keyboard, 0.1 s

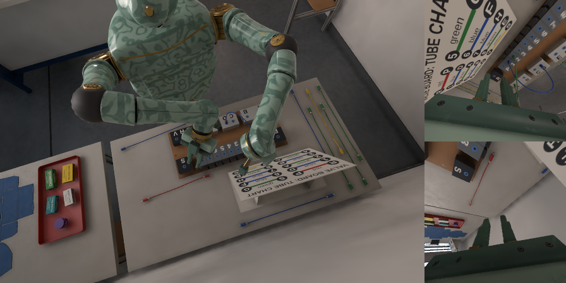R -115 696 165, -28 81 -51, 89 2 -46, 24. L 125 703 203, 20 96 18, -64 -1 77, 24. Base. Camera 1801, -7 94 33, 100 7 0

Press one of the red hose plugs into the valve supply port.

B -10 -8 -3.2
